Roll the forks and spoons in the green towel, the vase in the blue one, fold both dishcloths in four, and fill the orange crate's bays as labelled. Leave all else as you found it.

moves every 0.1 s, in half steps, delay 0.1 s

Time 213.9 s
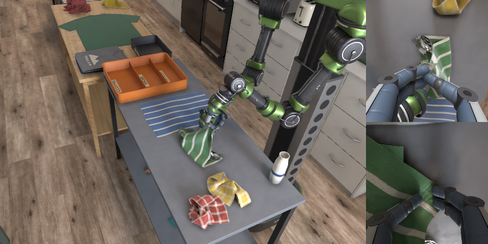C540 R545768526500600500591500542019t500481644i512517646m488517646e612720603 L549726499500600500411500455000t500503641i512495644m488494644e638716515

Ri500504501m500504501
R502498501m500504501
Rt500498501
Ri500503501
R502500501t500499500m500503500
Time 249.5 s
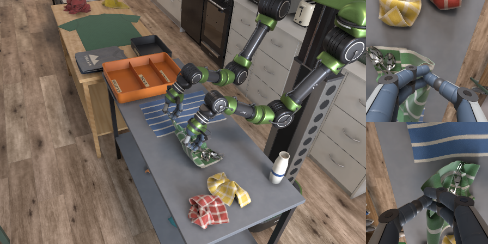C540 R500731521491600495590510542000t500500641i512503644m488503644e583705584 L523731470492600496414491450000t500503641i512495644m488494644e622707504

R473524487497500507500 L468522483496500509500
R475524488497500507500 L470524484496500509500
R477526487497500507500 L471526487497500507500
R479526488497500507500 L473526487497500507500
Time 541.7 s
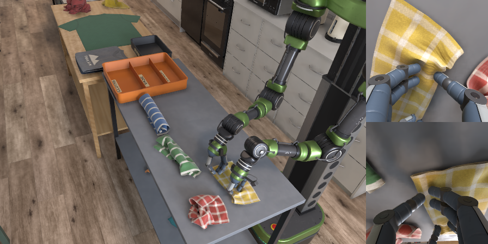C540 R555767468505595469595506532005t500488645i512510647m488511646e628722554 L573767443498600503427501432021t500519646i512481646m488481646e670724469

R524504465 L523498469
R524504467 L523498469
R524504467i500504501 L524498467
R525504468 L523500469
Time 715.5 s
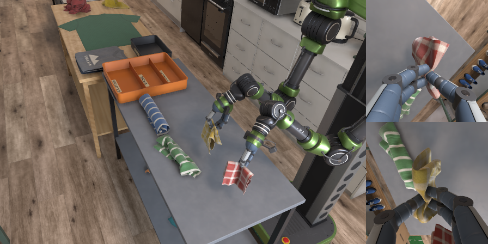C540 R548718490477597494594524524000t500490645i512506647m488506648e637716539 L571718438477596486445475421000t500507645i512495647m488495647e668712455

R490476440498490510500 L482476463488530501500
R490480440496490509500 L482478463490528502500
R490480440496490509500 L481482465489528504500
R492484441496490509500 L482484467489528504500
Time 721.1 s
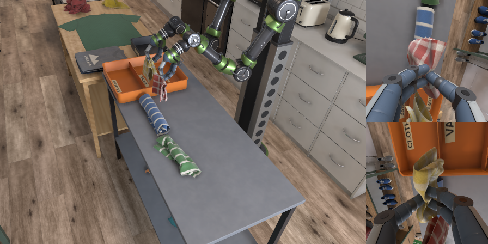C540 R468710619466593484585538537000t500490645i512506647m488505648e556711681 L488710578467593482418462457000t500506645i512495647m488495647e594712602

B500441500
B501445500
B501448500
B500451501
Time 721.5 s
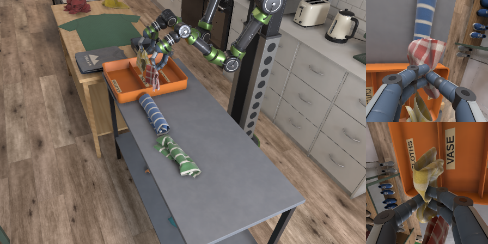C540 R457709642466593484585538537000t500490645i512506647m488505648e545711705 L477710601467593482418462457000t500506645i512495647m488495647e583712626

B500455501
B501459501
B501463500
B500467500
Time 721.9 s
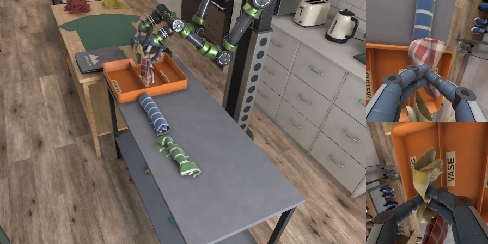C540 R448709659466593484585538537000t500490645i512506647m488505648e536711723 L468710618467593482418462456000t500506645i512495647m488495647e574712644

B500471500
B500476501
B500481500
B500486500
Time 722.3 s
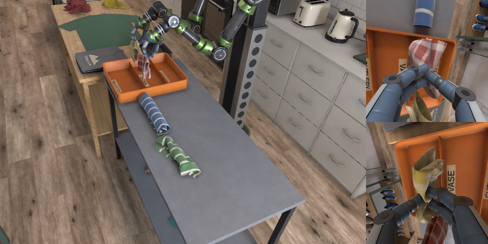C540 R443709670466593484585538537000t500490645i512506647m488505648e531711734 L463710629467593482418462456000t500506645i512495647m488495647e569712656

B500490500
hold
hold
hold
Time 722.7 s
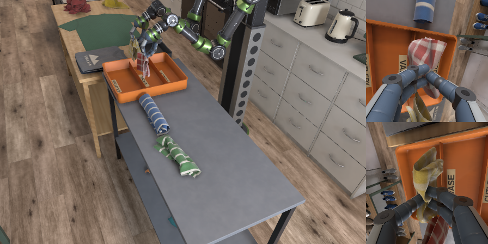C540 R442710673466593484585538537000t500490645i512506647m488505648e529711739 L462710632467593482418462456000t500506645i512495647m488495647e567712660

hold
hold
hold
hold
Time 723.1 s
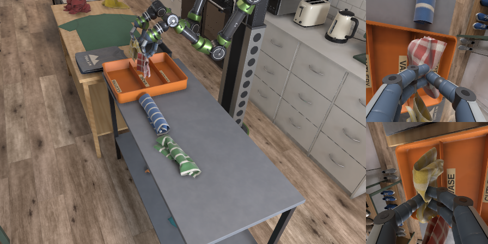C540 R442709673466593484585538537000t500490645i512506647m488505648e529711738 L462710632467593482418462456000t500506645i512495647m488495647e567712660

hold
hold
hold
hold
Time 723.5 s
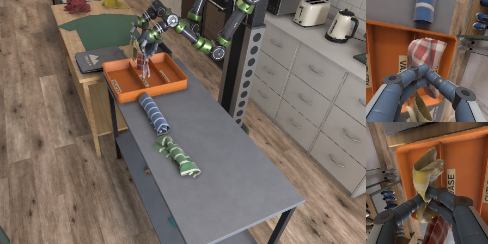C540 R442709673466593484585538537000t500490645i512506647m488505648e529711738 L462710632467593482418462456000t500506645i512495647m488495647e567712660

hold
hold
hold
hold
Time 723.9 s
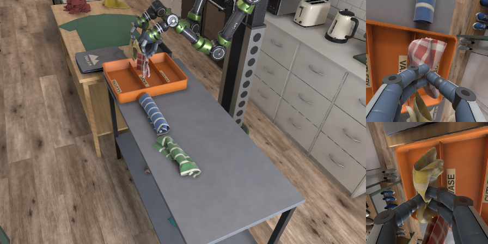C540 R442709673466593484585538537000t500490645i512506647m488505648e529711738 L462710632467593482418462456000t500506645i512495647m488495647e567712660

hold
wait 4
R500500500 L499500502
R491504500502500496500 L490504502502502496500
R479508499503500493500 L479508503503502493500
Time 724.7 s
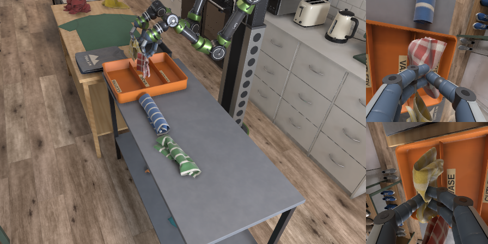C540 R442710673466593484585538537000t500490645i512506647m488505648e529711738 L462710632467593482418462456000t500506645i512495647m488495647e567712660

R470512499504500491500 L468510502504502491500
R466512497504500491500 L465512503504502491500
R468514498504500491500 L464512505504504491500
R468512498504500491500 L466512506505504489500
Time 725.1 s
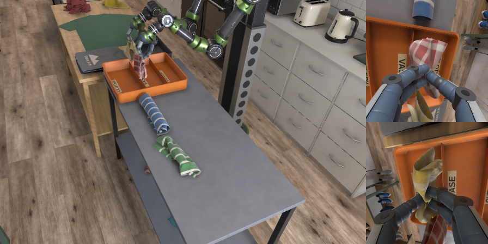C540 R436712672471595487587532538000t500490645i512506647m488505648e524709736 L456712632472595485416468457000t500506645i512495647m488495647e561709659

R470514499505498489500 L467512504505504489500
R470512499504498491500 L470510503504502491500
R479508499503500493500 L479508503
hold
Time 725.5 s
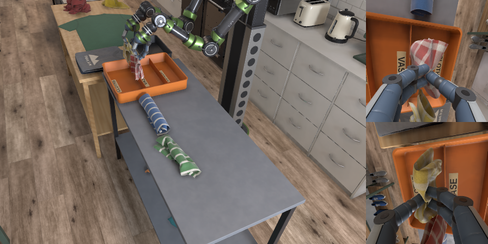C540 R431715672477597489588525540000t500490645i512506647m488506648e519706734 L450715633478597488413475457000t500506645i512495647m488495647e554705658

L499498502
hold
hold
hold
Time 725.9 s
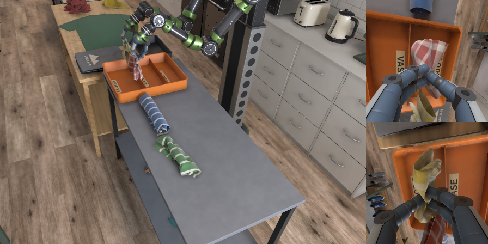C540 R430715672478597490589524540000t500490645i512506647m488506648e517705733 L449715633478597489413475457000t500506645i512495647m488495647e553705658

hold
hold
hold
hold
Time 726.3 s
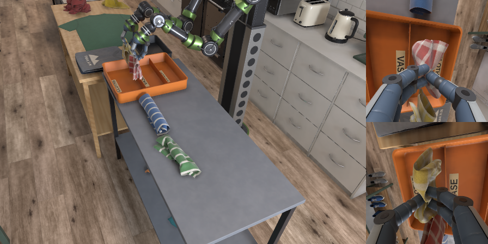C540 R430715672478597490589524540000t500490645i512506647m488506648e517705733 L449715633478597489413475457000t500506645i512495647m488495647e553705658

R504500502 L502500501
R504510502e498510499 L502510501e496510498
R502526501e498528499 L502526501e496526498
R502544501e498544499 L502546501e496542498
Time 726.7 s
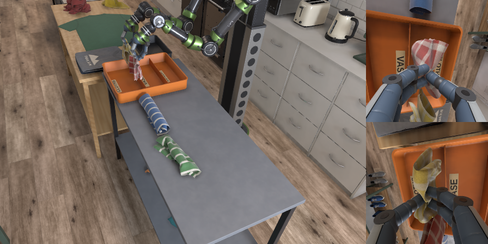C540 R430716672478597490589524540000t500490645i512506647m488506648e518705733 L449716633478597489413475457000t500506645i512495647m488495647e553705658

R502558501e499552502 L502558501e499550497
R502560501e501552503 L502560501e501552498
R502554501e500550500 L504554502e499550497
R502548501e498548499 L504548502e496548498
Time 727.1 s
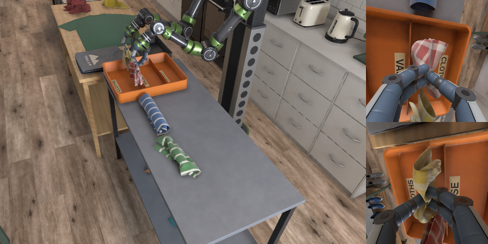C540 R430727672478597490589524540000t500490645i512506647m488506648e518714733 L449727633478597489413475457000t500506645i512495647m488495647e554713658

R502546501e496548498 L502544501e495548497
R502538501e495548497 L502538501e493546497
R502522501e493532497 L502522501e491532496
hold
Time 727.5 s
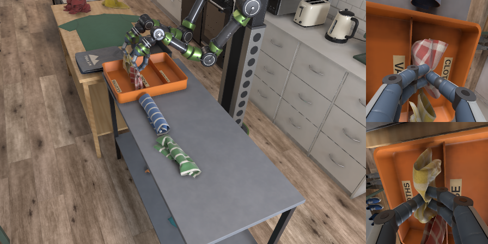C540 R430735672478597490589524540000t500490645i512506647m488506648e518723733 L449735633478597489413475457000t500506645i512495647m488495647e553722658

hold
hold
hold
hold
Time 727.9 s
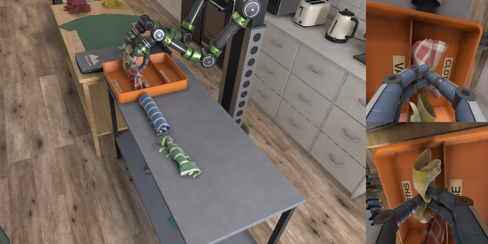C540 R430735672478597490589524539000t500490645i512506647m488506648e517725733 L449735633478597489413475457000t500506645i512495647m488495647e553725658

hold
hold
hold
hold
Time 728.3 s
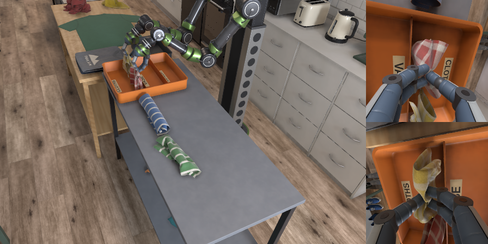C540 R430735672478597490589524540000t500490645i512506647m488506648e517725733 L449735633478597489413475457000t500506645i512495647m488495647e553725658

hold
hold
hold
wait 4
R504504502 L503506499503502499500
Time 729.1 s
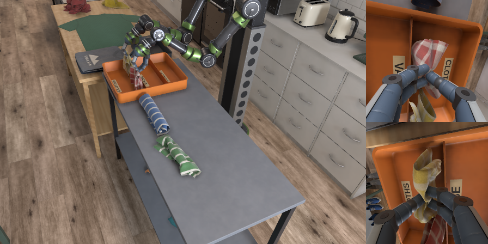C540 R430735672478597490589524540000t500490645i512506647m488506648e517725733 L449735633478597489413475457000t500506645i512495647m488495647e553725658

R508510502500498500500 L503512499
R508514502 L504518497501504498500
R504514500500496500500 L502520496
R497516496 L495520496500502500500
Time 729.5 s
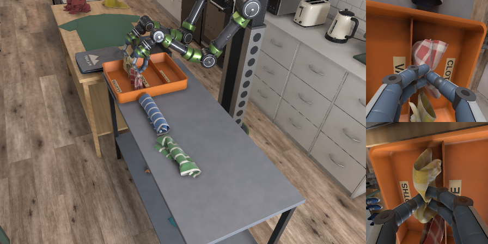C540 R431737672478597490588524540000t500490645i512506647m488506648e518726734 L449737633479597490412477458000t500506645i512495647m488495647e554725658

R489518495 L488520492
R484520492 L482520491
R480520490499500502500 L480520490
R478518490 L478518490
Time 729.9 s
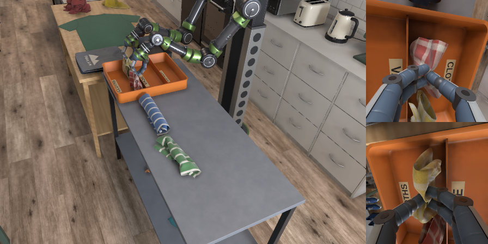C540 R428740671479597490588524541000t500490645i512506647m488506648e518725734 L447741632479597490412477459000t500506645i512495647m488495647e553725657

R477518489 L477518489499500502500
R475516488499500502500 L477518489
R475518488 L475518488498500504500
R476518491498500504500 L475516488
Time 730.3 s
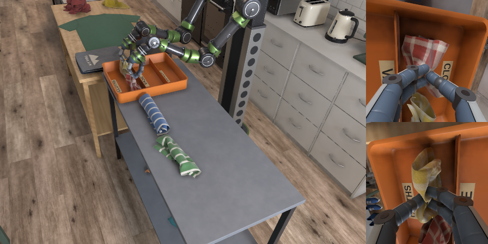C540 R424744668478597489588525541000t500490645i512506647m488506648e516724733 L442745629478597490412476459000t500506645i512495647m488495647e551723656

R476518491 L477518489
R477518489 L477518489
R477518489499500502500 L477520489499502502500
R477520489 L477520489498502504500
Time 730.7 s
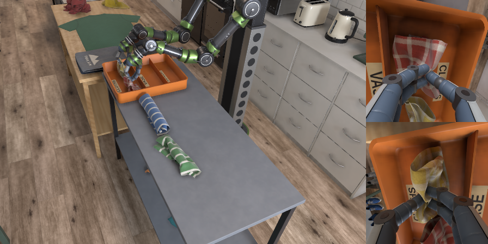C540 R419748666477597489587526541000t500490645i512506647m488506648e514722731 L437748627477597489412475459000t500506645i512495647m488495647e548721655

R477520489499500502500 L477522489
R477520489498500504500 L477520489
R478520490 L477518489499500502500
R486514493 L486514493
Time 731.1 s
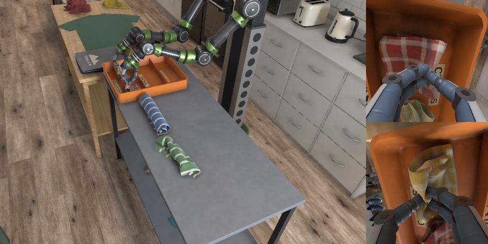C540 R414752664476596488587527541000t500490645i512506647m488506648e511720730 L433752625476597489412474460000t500506645i512495647m488495647e546719654

L495506497
hold
R502498501
hold
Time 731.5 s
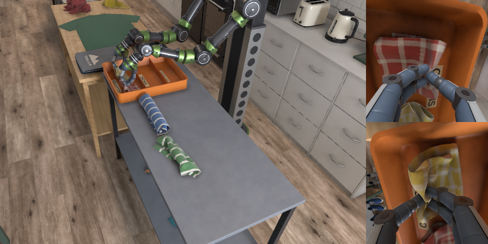C540 R413753664475596488587528541000t500490645i512506647m488506648e510719729 L431754624476596489412473460000t500506645i512495647m488495647e544718654

hold
hold
hold
L502496501
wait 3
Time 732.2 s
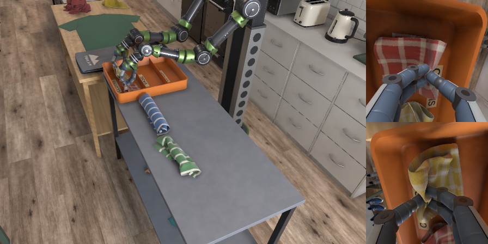C540 R413753663475596488587528541000t500490645i512506647m488506648e510719729 L431754624476596489412473460000t500506645i512495647m488495647e544718654

R495506497498500504500 L495506497499500502500
R489512495497500505500 L489514495498500504500
R484518492497500507500 L486520493497500505500
R482518491496500509500 L484520492498500508500
